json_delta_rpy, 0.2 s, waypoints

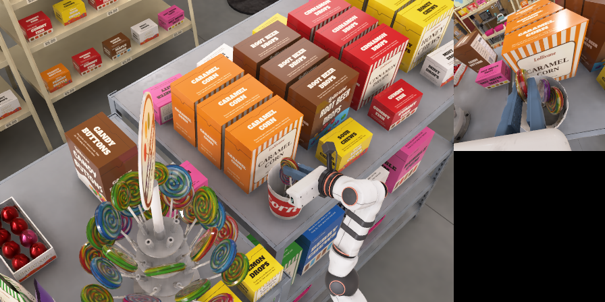R 326 -571 182, 65 -65 -40, -72 -69 -6, 13. Camera 488 274 1282, 1 -63 -78, -100 -4 2

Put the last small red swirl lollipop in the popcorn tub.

{"arm": {"position": {"x": 0.1, "y": -0.2, "z": -34.9}, "rotation": {"roll": -0.1, "pitch": 0.3, "yaw": 0.8}, "grip": 0.09}}
